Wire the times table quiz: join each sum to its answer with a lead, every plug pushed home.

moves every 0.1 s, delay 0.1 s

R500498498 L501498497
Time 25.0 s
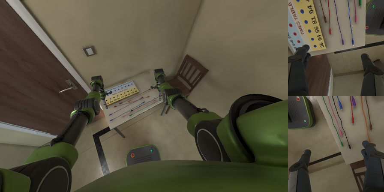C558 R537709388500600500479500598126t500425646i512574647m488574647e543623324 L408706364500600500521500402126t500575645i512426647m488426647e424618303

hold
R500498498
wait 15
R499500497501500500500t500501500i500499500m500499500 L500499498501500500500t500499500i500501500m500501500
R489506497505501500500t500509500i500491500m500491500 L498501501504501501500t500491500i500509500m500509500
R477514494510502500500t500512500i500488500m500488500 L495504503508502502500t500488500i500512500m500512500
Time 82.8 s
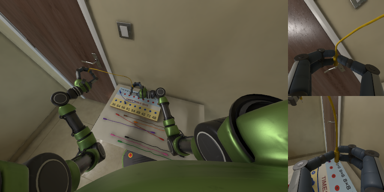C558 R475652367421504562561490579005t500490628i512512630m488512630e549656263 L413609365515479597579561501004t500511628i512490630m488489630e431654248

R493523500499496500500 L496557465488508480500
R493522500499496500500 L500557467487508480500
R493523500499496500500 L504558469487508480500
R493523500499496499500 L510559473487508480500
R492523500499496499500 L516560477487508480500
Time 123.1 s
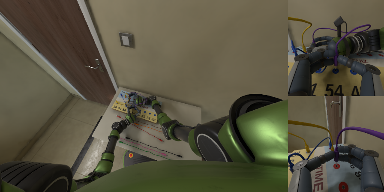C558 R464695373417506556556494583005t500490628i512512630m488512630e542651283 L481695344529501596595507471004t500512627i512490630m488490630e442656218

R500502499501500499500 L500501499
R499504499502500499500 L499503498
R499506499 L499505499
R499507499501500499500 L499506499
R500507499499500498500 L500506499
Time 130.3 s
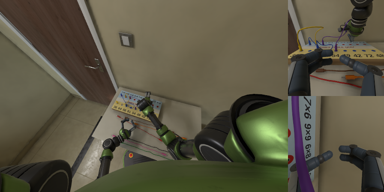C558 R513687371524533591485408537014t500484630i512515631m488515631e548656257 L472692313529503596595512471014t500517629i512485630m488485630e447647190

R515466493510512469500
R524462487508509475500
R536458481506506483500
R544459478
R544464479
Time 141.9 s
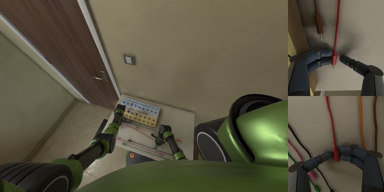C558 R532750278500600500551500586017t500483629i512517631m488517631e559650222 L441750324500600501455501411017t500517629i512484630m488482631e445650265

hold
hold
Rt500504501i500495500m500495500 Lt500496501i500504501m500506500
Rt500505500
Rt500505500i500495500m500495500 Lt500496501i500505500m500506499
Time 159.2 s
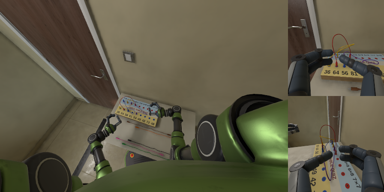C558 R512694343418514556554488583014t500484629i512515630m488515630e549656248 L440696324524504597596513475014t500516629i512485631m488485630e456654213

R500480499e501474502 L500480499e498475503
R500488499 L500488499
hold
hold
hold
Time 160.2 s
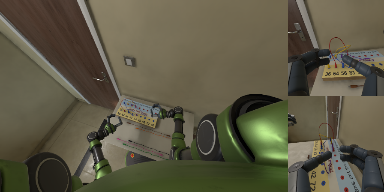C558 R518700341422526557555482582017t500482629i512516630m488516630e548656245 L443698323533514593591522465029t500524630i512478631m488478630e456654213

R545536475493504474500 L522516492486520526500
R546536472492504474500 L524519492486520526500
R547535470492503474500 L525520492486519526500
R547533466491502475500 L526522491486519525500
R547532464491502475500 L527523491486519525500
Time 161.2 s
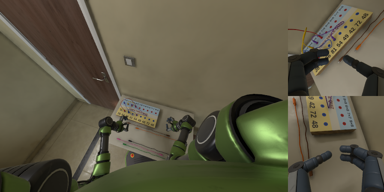C558 R557728315463580548542469585017t500482629i512517630m488516630e538654235 L464717316543572554531545416031t500525630i512476631m488476631e445655215

R551523458485500479500 L528529492487519524500
R548520454485500480500 L527530492487519525500
R543517448485500480500 L526531493487519525500
R534514441484500481500 L524532493486518525500
R526513437484499482500 L522532494487518524500
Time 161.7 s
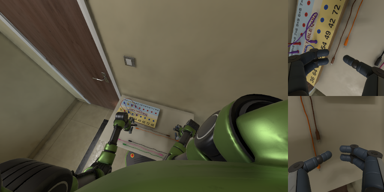C558 R578738293490595528534477591017t500482629i512517630m488516630e532653235 L475732312522594527490530405031t500525630i512476631m488476631e443656232

R519517444486499486500 L518530494488516520500
R515521456489499489500 L513527496491513516500
R510518473492500493500 L508518497494508510500
R505511487 L504510499
hold
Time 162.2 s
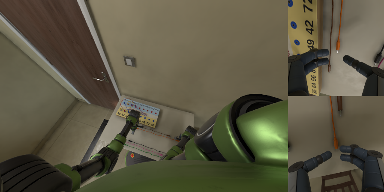C558 R584744277503599514531486594017t500482629i512517630m488516630e528651234 L480741311505599514469515406031t500525630i512476631m488476631e449655244

hold
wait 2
L500499499
hold
hold
R499500499
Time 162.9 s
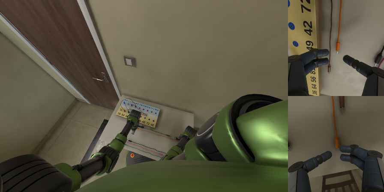C558 R584745277504599513531486594017t500482629i512517630m488516630e528651234 L480742311504599513469514406031t500525630i512476631m488476631e449655246

hold
R499500499
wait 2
L502506497497499501500
L504513495493497502500
L506519494490496503500
L506521493489496503500
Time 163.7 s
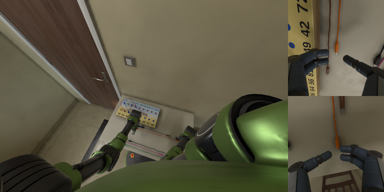C558 R584745277504599513531486594017t500482629i512517630m488516630e528651234 L481745309502600508471508405031t500525630i512476631m488476631e452654250

L504519495492497502500
L502517496
L501515498
L500513497
L498509494
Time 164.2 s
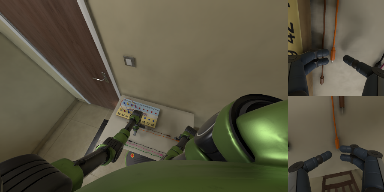C558 R584745276504599513531486594017t500482629i512517630m488516630e528651234 L482752308500600500473501404031t500525630i512476631m488476631e455651258

L497505490
L497499491
L499494494
L500489499
L500486502
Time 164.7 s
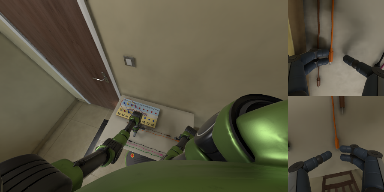C558 R584745277504599513531486594017t500482629i512517630m488516630e528651234 L481753306501600501473501404031t500525630i512476631m488476630e454652256

L500488506503500499500
L500491508505500499500
L500496507506500499500
hold
L500499501
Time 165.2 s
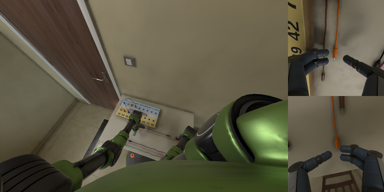C558 R584745277504599513531486594017t500482629i512517630m488516630e528651234 L482749309502600506473506404031t500525630i512476631m488476630e453653252

hold
hold
hold
R496509505495499502500 L503501499497501500500t500495500i500505500m500505500
R493517510489498504500 L505503500495501501500
R492521512488498504500 L506507500494501501500t500495500i500505500m500505500
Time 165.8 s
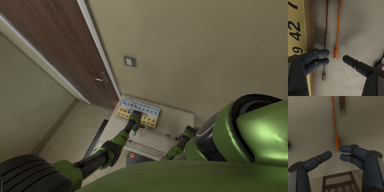C558 R583746277503599511531489594017t500482629i512517630m488516630e529652234 L482749309502600505473505404027t500522630i512478631m488478630e453653253

R494520509490498503500 L505512501t500498499i500501499m500501499
R496517505 L502514500498500501500t500493496i500506498m500505498
R498514501 L500512499t500498499i500502500m500502500
R498510499 L499509499t500493497i500506498m500505498
R499506498 L499507498t500502502i500499501m500499501
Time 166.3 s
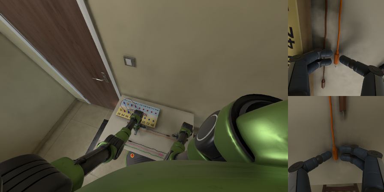C558 R581754280500600500529500596017t500482629i512517630m488516630e538654239 L483754308500600500473500404015t500516627i512484630m488484630e456650260

R500503499 Li500499501m500499501
R500502500
Rt500500501 Li500499501
hold
Lt500502502i500499501
Rt500500502
Rt500504501i500495500m500495500 Lt500497501i500505500m500504500
hold
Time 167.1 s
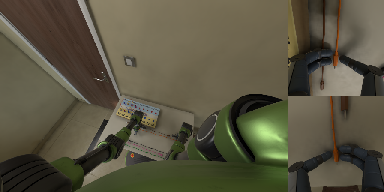C558 R581755280500600500529500596016t500483629i512517630m488516630e539655240 L483755309501600501472501404016t500516628i512484631m488483630e457650261

Rt500504500i500495500m500495500 Lt500496501i500506499m500505500
Rt500504501i500495500m500495500 Lt500496501i500505499m500505500
Rt500499501i500495500m500501500 Lt500499501i500505500m500505500
Rt500499501i500500501m500499500 Li500501499m500501499
Rt500503498i500499498m500497498 Lt500496498i500503498m500503498
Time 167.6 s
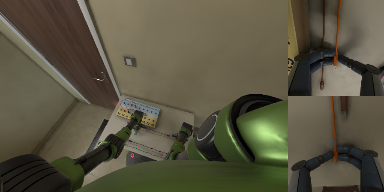C558 R581755280500600500529500596007t500487629i512510631m488512631e539655240 L483755309500600500473500404006t500513629i512490631m488489631e457650262

Rt500507497i500496497m500493497 Lt500492495i500505496m500505496
Rt500509495i500494496m500492496 Lt500492495i500506496m500506496
Lt500492496i500507497m500507497
R500499499i500494497 L500498500
R499495499 L500495500
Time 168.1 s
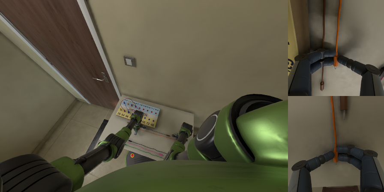C558 R581755280500600500529500596004t500488628i512510630m488510630e539655240 L483755309500600500473500404004t500511627i512490630m488489630e457650261

R498490500 L502490499
R496484500 L503484498
R496483500 L503483498
R496488499 L502488498
hold
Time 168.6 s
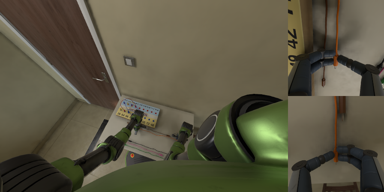C558 R580751280500600500529500596004t500488628i512510630m488510630e538654238 L484751308500600500473500404004t500511628i512490631m488489630e456651258

hold
R500499500
hold
R499498501501500501500 L500499499
R493492509503500503500 L500494499504499496500
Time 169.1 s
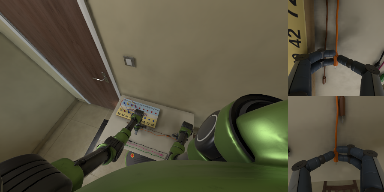C558 R580750280500600500529500596004t500488628i512510630m488510630e537654237 L484750308500600500473500404004t500511628i512490631m488489630e456651258

R484486521507499507500 L499489498509498492500
R474485534511499511500 L499484498513494484500
R466487543514499515500 L499481498514490478500
R461490549515499518500 L500478500514487473500
R458491551515499519500 L500477501514485471500
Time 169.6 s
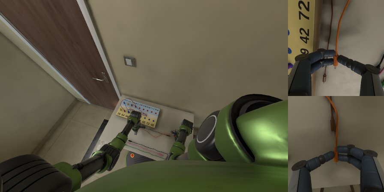C558 R573746290490599510529494596004t500488628i512510630m488510630e539654237 L485746308514598511479514403004t500511628i512490631m488489630e449655246

R456491551515499520500 L502476503513485470500
R455489550515500520500 L503476503513484470500
R453487548515500521500 L504476504513484470500
R453484546514500521500 L505476503513483471500
R452482545513500522500 L505475504513482471500
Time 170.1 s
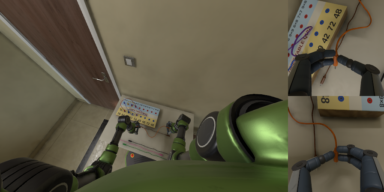C558 R555742311465589529531482593004t500488628i512510630m488510630e544655241 L487736310546582534509534406004t500511628i512491631m488489630e442656228

R452479543513500522500 L506475504513482472500
R452477542512501523500 L507474505513482472500
R452475540512501523500 L508474506513482473500
R452472539511501523500 L509473507513481473500
R452469537510501523500 L509472507513480474500
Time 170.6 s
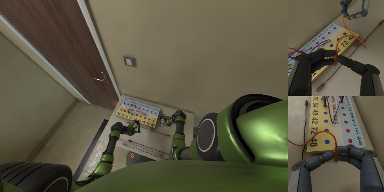C558 R536733329441569543537476590004t500488628i512510630m488510630e548656247 L490725313561552559546538420004t500511628i512491631m488489630e442655215

R453466536509502524500 L510471507513480474500
R454465534509502524500 L511469508513480475500
R455463532508502525500 L512468509512480476500
R456461531507502525500 L513467510511480477500
R458459530506502526500 L513469509508480479500
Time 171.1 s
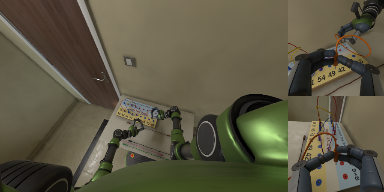C558 R516719344425541551547478586004t500488628i512510630m488510630e551656254 L494712317554518582577528443004t500511628i512491631m488489630e439654208

R460459528505502526500 L512471509505480481500
R466463524504502523500 L510477507502482485500
R473468519503502520500 L508483505500486488500
R483479511502502513500 L505490502499491493500
hold
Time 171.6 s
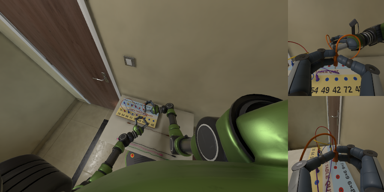C558 R500702356417509555555491583004t500488628i512510630m488510630e551656263 L499701321532501595594509468004t500511628i512491631m488489630e431653209

hold
L500499499500500499500
hold
hold
L500500499
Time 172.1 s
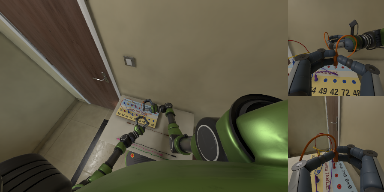C558 R499701357417506556556492583004t500488628i512510630m488510630e551656264 L499700322530501595595507470004t500511628i512491631m488489630e431653209

R500501499 L500502499
R500506499e500506501 L500506499e500506500
R500514499e500515501 L500514499e500515500
R500523499e500523501 L500522499e500523500
R500530499e500527503 L500530499e501528502
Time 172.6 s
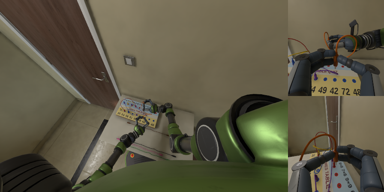C558 R499701357417506556556492583004t500488628i512510630m488510630e551656264 L499701322530501595595506470004t500511628i512491631m488489630e431653209

R500532499e500528503 L500532499e501528502
R500530499e500528502 L500531499e501528501
R500529499e500528502 L500530499e500528501
R500527499e500528501 L500528499e500528500
R500527499e500528500 L500527499e500528500
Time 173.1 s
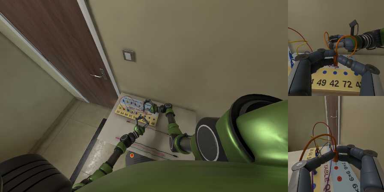C558 R499702357417506556556492583004t500488628i512510630m488510630e551655265 L499702322530501595595506470004t500511628i512491631m488489630e432652210

R500527499e500528500 L500526499e499528499
R500526499e500528500 L500526499e499528499
R500527499e500528500 L500527499e499528499
R500525499e500528499 L500526499e499528499
R500522499e500528497 L500522499e498527497
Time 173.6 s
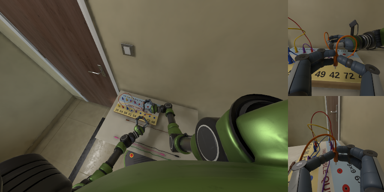C558 R499702357417506556556492583004t500488628i512510630m488510630e551655265 L499702322530501595595506470004t500511628i512491631m488489630e432652210

R500514499e500522497 L500514499e498520497
hold
hold
hold
R498500500 L501501501
R487502508 L505503515
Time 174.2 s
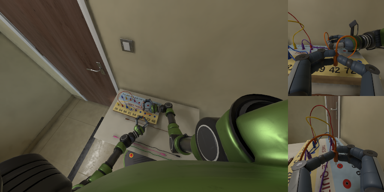C558 R499701357417506556556492583004t500488628i512510630m488510630e551656264 L499700322530501595595506470004t500511628i512491631m488489630e431653209

R475504516 L509505529
R468506521 L512507539
R469508520 L512509537499500501500
R477507515 L509508528
R485506508 L505507516
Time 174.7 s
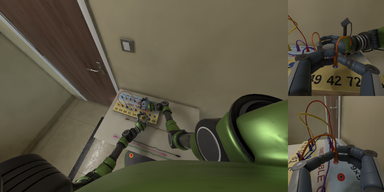C558 R490702363417506556556492583004t500488628i512510630m488510630e550655271 L502702332530501595595506470004t500511628i512491631m488489630e436655218

R493505502 L502506506
R497505500500500500500 L501506501
R499506499 L500506500
R500506499 L500506500
R501506499499500498500 L500507499
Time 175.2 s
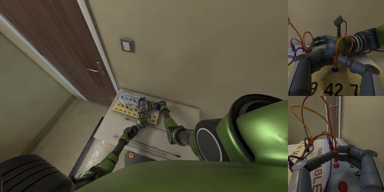C558 R487705365417506556555492583004t500488628i512510630m488510630e549654276 L504705336530502595595507470004t500511628i512491631m488489630e439656223

R501506499498500497500 L500506498499500500500
R502506498496500495500 L500507498
R502507498496500494500 L500507498498500501500
R502506498
L500504499
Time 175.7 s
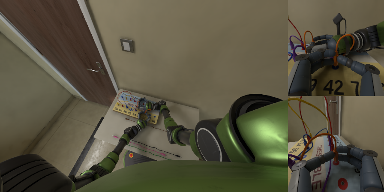C558 R487708365418512556555492583004t500489627i512510630m488510630e549654276 L504708336530503595595507470004t500511628i512491631m488489631e440656224

hold
hold
hold
R500504498501500499500t500512493i500490495m500490494 L499505498500500501500t500488493i500511494m500511494
R500507498502500498500t500515490i500488493m500488492 L500508498501500503500t500485490i500513492m500513492
R499510498502500498500i500487493m500487492 L500511498m500514492
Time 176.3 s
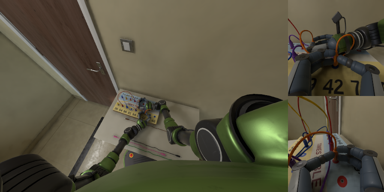C558 R487708365418513556555491583003t500490627i512510630m488510630e549654276 L504708337530503595595508470003t500510627i512491631m488489631e440656225

R500511498502500498500 L500513498500500503500i500514492
R500513498 L499515498
R500512499501500499500i500487492 L499513499
L499513498499499501500
hold
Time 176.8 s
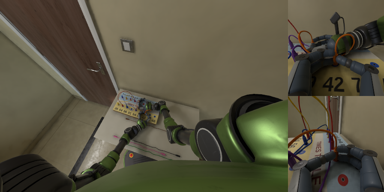C557 R487710366418513556555488583002t500491626i512510630m488510631e549653279 L504710338530503595595511470002t500508626i512489631m488489631e441656227

hold
hold
hold
R500506499t500511493i500488493m500488493 L499507499t500490494i500514492m500513493
R500501498t500504498i500494496m500494496 L500502499t500497498i500507495m500507495
R500500498t500496502i500502499m500502499 L500501499t500505503i500499499m500499499
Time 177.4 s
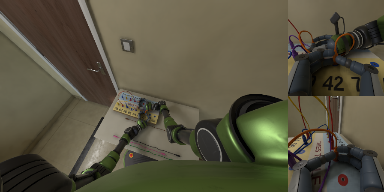C557 R487710366418513556555488583002t500491626i512510631m488510631e549654279 L504710338529503596595511471002t500508626i512489631m488488631e441656227

R501500498t500493503i500504500m500505500 L500500499t500508504i500496500m500497500
R505499496500499500500t500493504i500504500m500505500 L498500494500500500500t500509504i500496500m500497500
R511496491t500494503i500504500 L496497487i500498499
R523491483t500496502i500502500 L492492473t500502501i500499499
R531488477 L489487461i500500499
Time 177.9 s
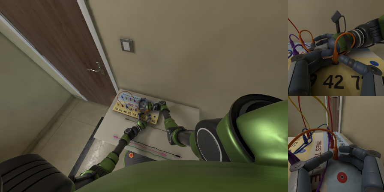C558 R488710363418514555554488583014t500483630i512515630m488515630e549654274 L503710334529504596595511471015t500517630i512485631m488485631e439656223

R527489481i500499500 L485484449t500499499i500501500
R516493488 L483483442
Rt500501499 L481484438
Rt500502499 L482485441
Rt500502499 L487489457
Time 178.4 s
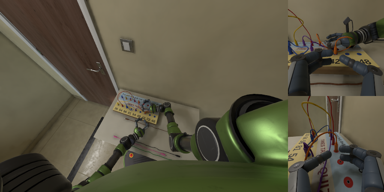C558 R497706358418514555554488583016t500482630i512515630m488515631e551656266 L498704316529504596595511471014t500516629i512485630m488485631e428652206

R500500499 L492494476
hold
hold
hold
R516497489
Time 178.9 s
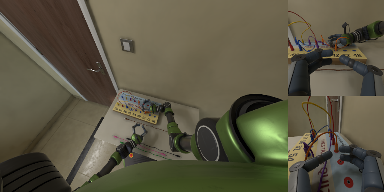C558 R497706358418514555554488583015t500483630i512515630m488515631e551656266 L494701305529504596595511471014t500516629i512485630m488485631e421648199

R532493478
R545490469
R547490465
R536493470
Rt500497501
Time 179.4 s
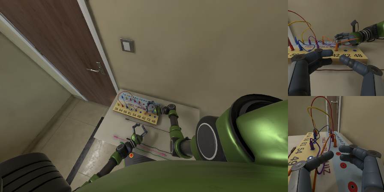C558 R509704350419514557556488582012t500486629i512515630m488515631e551656254 L494702305529504596595511471014t500516629i512485630m488485631e421648198

Rt500496501 L502499498
hold
hold
Rt500496501
hold
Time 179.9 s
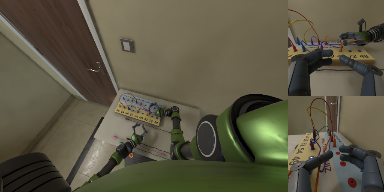C558 R512703347419513558556487582013t500485629i512515630m488515631e551656253 L494701305529504596595511471014t500516629i512485630m488485631e421648198

hold
R503498496
R500501499499498497500
R494508505499500491500
R491512511500503482500
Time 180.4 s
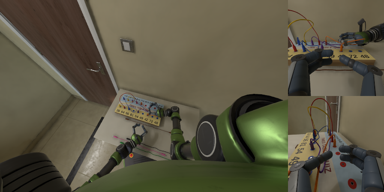C558 R512704348419514558556486582015t500483630i512515630m488515631e551656253 L494702305529504596595511471014t500516629i512485630m488485631e421648199

R492513515502506473500
R498509518504508467500
R503506518505510463500t500501499
R508501517506512462500
R516496514506512462500t500502499
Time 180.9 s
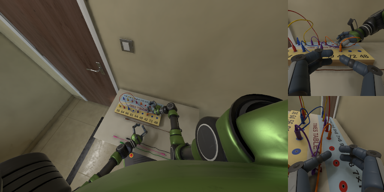C558 R511709354436542564552462577016t500482630i512515630m488515631e550656250 L494702305529504596595511471014t500516629i512485630m488485631e420648199

R522494511506512463500t500502500
R526493509506511463500
R528494507506511463500
R529493505505510463500t500501500
R529493504505510463500
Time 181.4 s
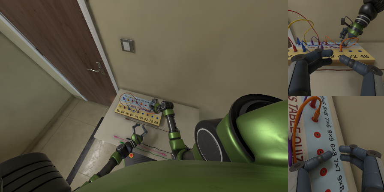C558 R521707359474561575535434566014t500484629i512515630m488515631e552656243 L494701305529504596595511471014t500516629i512485630m488485631e420648199

R529493502505511463500
R529493501505511463500
R529491499505511463500
R528486498505510463500
R526481497505510463500
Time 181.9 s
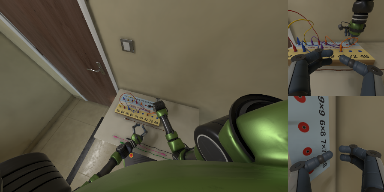C558 R534705359516559579506419559014t500484629i512515630m488515631e554656244 L494702305529504596595511471014t500516629i512485630m488485631e421648199

R524475497505510464500
R521470496505510464500
R524465492505510468500
R533459486504508475500
R543457481503505484500
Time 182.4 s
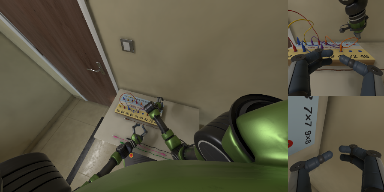C558 R546692357552535578472421555014t500484629i512515630m488515631e554656248 L494702305529504596595511471014t500516629i512485630m488485631e421648199

R547459478
R541467481501501496500
R526480487
hold
hold
